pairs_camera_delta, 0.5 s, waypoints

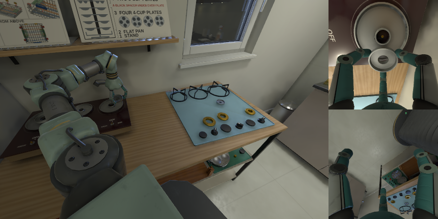R 453 276 68, 0 77 64, -64 -50 59, 142, tips 0 -82 147, 71 41 147, -71 41 147. L -296 -73 756, -10 70 71, -78 -50 38, 61, tips 0 39 146, 33 -20 146, -33 -19 147. Base. Head 50 40. Camera 558, 0 -76 -65

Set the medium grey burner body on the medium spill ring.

R: position x=+1 y=+1 z=+0 rotation rx=+0.1 ry=+0.0 rz=+0.0 | L: position x=-12 y=+3 z=+0 rotation rx=+0.2 ry=-0.1 rz=+0.0 grip=-14 thumb thumb_x=+0 thumb_y=-18 thumb_z=-5 index index_x=-22 index_y=+13 index_z=-8 middle middle_x=+22 middle_y=+14 middle_z=-8 | base forward=+1 left=+0 turn_left=+0.0 | head pan=-0.2 tilt=+0.0
